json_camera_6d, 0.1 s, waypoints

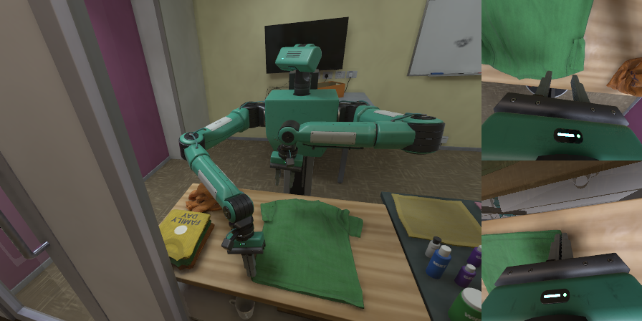R 33 343 697, 19 97 14, -94 14 31, 3. L 166 87 867, 0 87 50, -96 -14 24, 40. Base. Camera 1458, -7 -88 -48
{"right": {"position": [0.033, 0.343, 0.697], "rotation": [-0.285, 0.187, -0.940, -0.939, 0.141, 0.313], "gripper": 0.003}, "left": {"position": [0.166, 0.087, 0.867], "rotation": [-0.279, 0.478, -0.833, -0.960, -0.136, 0.243], "gripper": 0.040}, "base": [0.000, 0.000, 0.000]}

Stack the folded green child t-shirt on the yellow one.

{"right": {"position": [0.034, 0.342, 0.697], "rotation": [-0.284, 0.194, -0.939, -0.940, 0.134, 0.312], "gripper": 0.005}, "left": {"position": [0.129, 0.104, 0.903], "rotation": [-0.280, 0.475, -0.834, -0.959, -0.103, 0.263], "gripper": 0.040}, "base": [0.000, 0.000, 0.000]}
